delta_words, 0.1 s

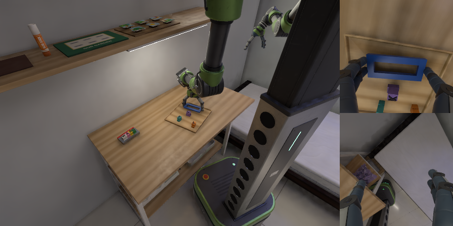R 637 508 1353, 0 100 4, 99 -1 15, 126, tips 0 -75 146, 12 74 147, -12 74 147. L 117 726 911, 0 100 0, 86 0 -50, 115, tips 0 66 145, 12 -66 146, -12 -67 146. Base. Camera 757, -4 65 76, 100 6 0

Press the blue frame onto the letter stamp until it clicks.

R right 0 L left 5 up 29 near 3 cw 1 tipleft 1 close 16t500484503i500513503m500512503 B500500500
